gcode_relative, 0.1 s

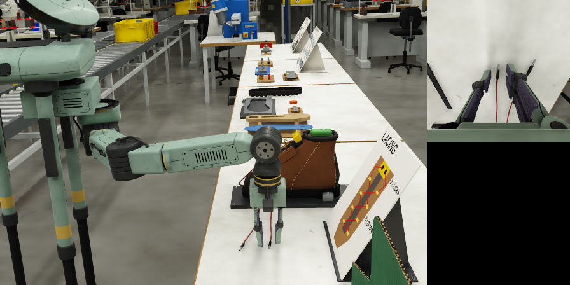R 670 -454 30, 2 11 -99, -98 18 0, 30. Base. Camera 463 -1659 647, 7 95 -29, 100 -8 -5

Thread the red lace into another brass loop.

G91 G1 X2.4 Y12.5 Z0.2 A-1.5 B0.2 C0.0 S34.0
